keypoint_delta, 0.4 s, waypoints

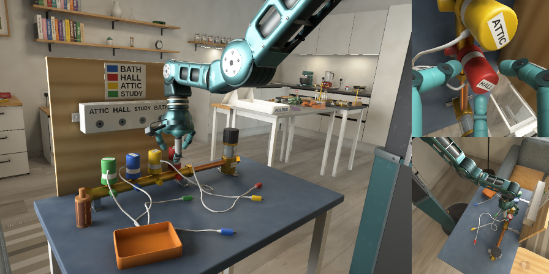R -81 263 829, -9 88 47, -21 -48 85, 53, tips 0 -35 152, 30 17 152, -31 18 152. Base. Camera 395, 1 25 97, 100 -6 0

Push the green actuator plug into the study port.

R509482446520496512564496504i500500500m500500500 B500500500
